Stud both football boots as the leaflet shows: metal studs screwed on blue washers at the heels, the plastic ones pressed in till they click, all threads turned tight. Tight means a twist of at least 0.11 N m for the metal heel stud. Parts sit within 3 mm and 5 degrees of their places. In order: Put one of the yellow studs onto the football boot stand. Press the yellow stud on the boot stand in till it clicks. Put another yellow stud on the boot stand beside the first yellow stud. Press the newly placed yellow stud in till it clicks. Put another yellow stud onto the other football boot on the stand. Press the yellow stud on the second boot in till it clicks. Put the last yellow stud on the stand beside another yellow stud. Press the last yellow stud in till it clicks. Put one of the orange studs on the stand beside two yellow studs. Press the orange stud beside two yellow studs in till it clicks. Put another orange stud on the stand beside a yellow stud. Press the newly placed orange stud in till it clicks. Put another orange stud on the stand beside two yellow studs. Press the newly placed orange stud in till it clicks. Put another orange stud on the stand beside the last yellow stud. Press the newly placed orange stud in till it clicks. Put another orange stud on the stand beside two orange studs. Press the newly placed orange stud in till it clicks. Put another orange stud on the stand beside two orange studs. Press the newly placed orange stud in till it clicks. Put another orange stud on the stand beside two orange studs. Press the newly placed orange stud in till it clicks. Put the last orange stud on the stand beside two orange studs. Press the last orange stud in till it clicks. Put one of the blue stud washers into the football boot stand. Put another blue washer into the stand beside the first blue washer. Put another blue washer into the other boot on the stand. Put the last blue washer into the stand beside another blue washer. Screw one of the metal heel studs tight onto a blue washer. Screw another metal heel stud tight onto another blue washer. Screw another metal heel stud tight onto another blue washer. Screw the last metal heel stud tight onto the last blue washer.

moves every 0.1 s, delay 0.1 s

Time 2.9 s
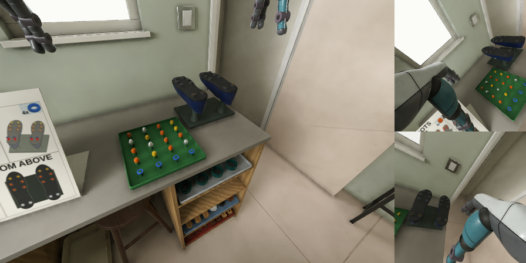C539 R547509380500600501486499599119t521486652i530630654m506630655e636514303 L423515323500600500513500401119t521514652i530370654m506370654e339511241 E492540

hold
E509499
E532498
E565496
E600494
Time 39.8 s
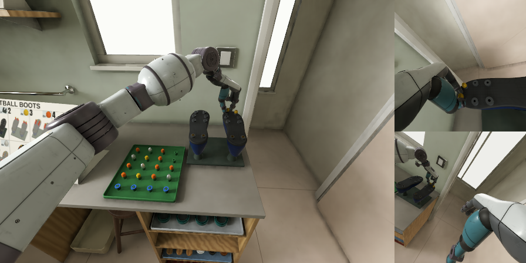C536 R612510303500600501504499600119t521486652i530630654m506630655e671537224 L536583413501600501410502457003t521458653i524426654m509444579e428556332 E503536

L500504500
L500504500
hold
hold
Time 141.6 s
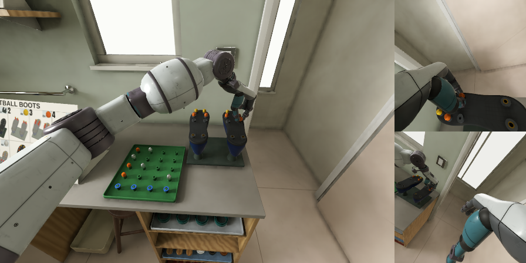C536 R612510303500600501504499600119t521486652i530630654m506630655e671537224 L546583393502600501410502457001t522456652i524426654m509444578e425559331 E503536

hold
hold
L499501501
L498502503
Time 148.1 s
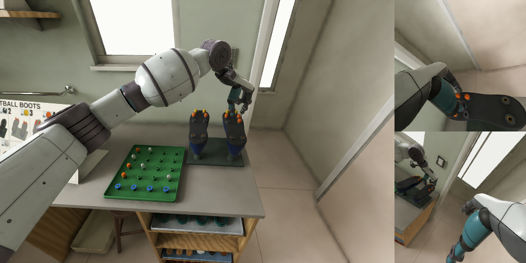C536 R612510303500600501504499600119t521486652i530630654m506630655e671537224 L541575393501600501410502456014t521466653i523418655m508446592e422556331 E503536

L445499497500495500500e453502486
L444498496499494500500e453503483
L444499495499494500500e455503482
L445499495499493500500e455500480
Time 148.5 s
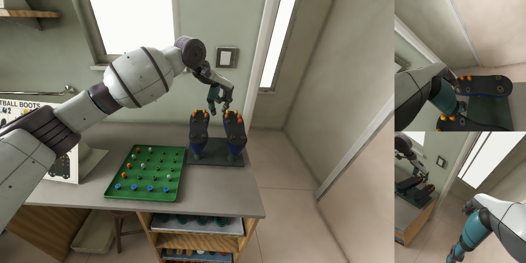C536 R612510303500600501504499600119t521486652i530630654m506630655e671537223 L520573392502600502413502450015t521467653i523418654m509446593e403556325 E503536

L445500495499493500500
L445499496499492500500
L445499496499492501500
L445500496499492501500
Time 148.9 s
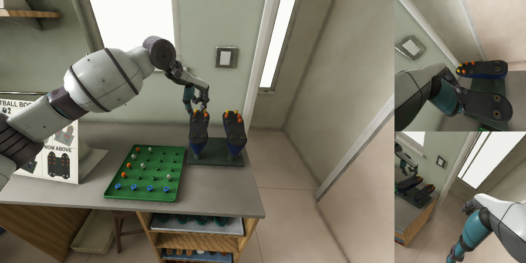C536 R612510303500600501504499600119t521486652i530630654m506630655e671537224 L497573390502600502419503441015t521467653i523418654m509446593e384557316 E503536

L446504495500492500500e462500472
L447511495500492500500e462502469
L449519496499492500500e465503469
L451526497499492500500
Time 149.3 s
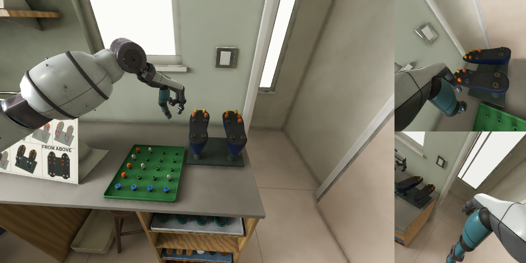C536 R612510303500600501504499600119t521486652i530630654m506630655e671537224 L474575388502600502427503432015t521467653i523418654m509446593e368558304 E503536

L454532496500493501500
L455533497500493501500
L456533496500493500500
L456532496500493500500
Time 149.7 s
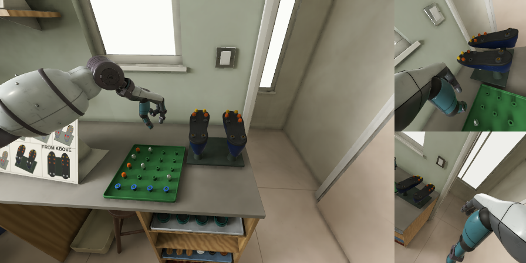C536 R612510303500600501504499600119t521486652i530630654m506630655e671537224 L454587386501600502434502425015t521467653i523418654m509446593e356561290 E503536

L457533496500494500500e478501469
L460532497499495500500
L469529497500496500500
L479526498
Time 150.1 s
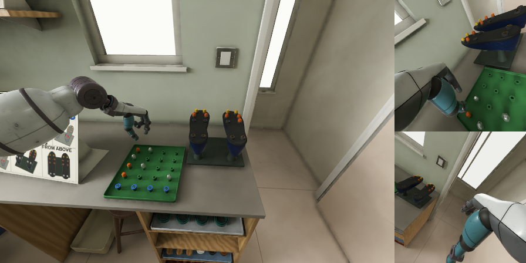C536 R612510303500600501504499600119t521486652i530630654m506630655e671537224 L437600385502600502441502419015t521467653i523418654m509446593e347562278 E503536

L489521499500499501500
L495517500
L499513500
L500509500
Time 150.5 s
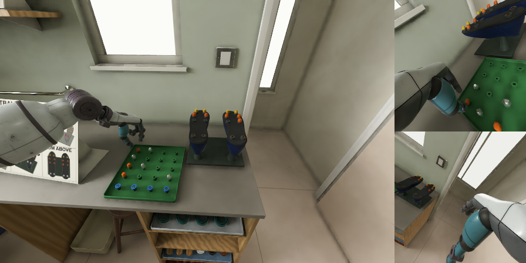C536 R612510303500600501504499600119t521486652i530630654m506630655e671537224 L431608384501600502443502418015t521467653i523418654m509446593e345564273 E503536

L500504500
hold
hold
hold
hold
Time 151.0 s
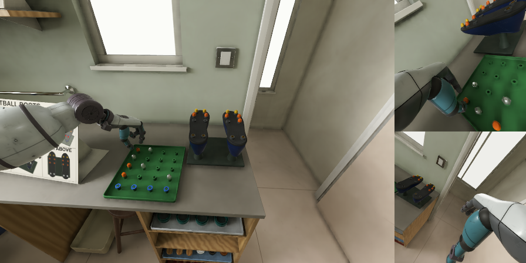C536 R612510303500600501504499600119t521486652i530630654m506630655e671537224 L431612384501600502443502418015t521467653i523418654m509446593e345565273 E503536

L500507500t500498500i500502501
L499514500t501493499i501504499m500500499
L499517500t500498500i500501500m500499500
L499514500i500501500m500500501
L500510500i500499501m500500501
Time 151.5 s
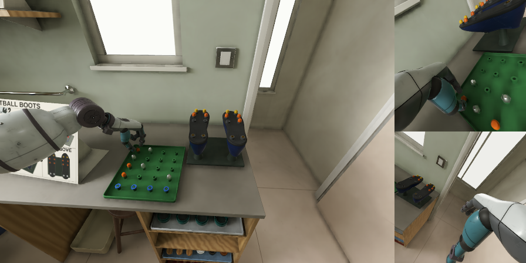C536 R612510303500600501504499600119t521486652i530630654m506630655e671537224 L430615384501600501443502418009t522463653i524421654m509446592e345567272 E503536

L500507500
hold
L500501500
hold
